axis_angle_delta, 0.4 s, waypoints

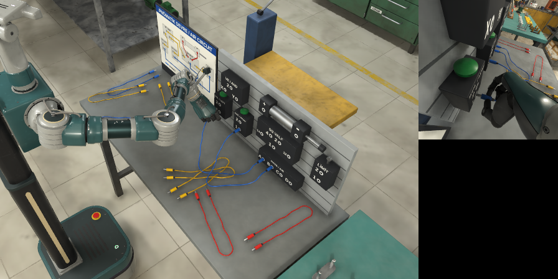R 677 -185 97, 40 5 -92, -5 -100 -7, 1, tips 18 35 106, 20 56 108, 7 46 62, -10 43 55, -22 42 51. Base. Camera -72 -1120 1277, 41 53 -74, 79 -61 0

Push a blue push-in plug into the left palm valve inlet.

position: 0.3 0.0 0.0; rotation: -0.07 -0.97 0.22 0.1; gripper: 0.0; thumb: 0.3 1.0 -0.5; index: 0.1 -1.0 -0.6; middle: 0.0 -0.1 0.1; ring: 0.0 -0.1 0.0; little: 0.0 0.0 0.0
base: 0.0 0.0 0.0
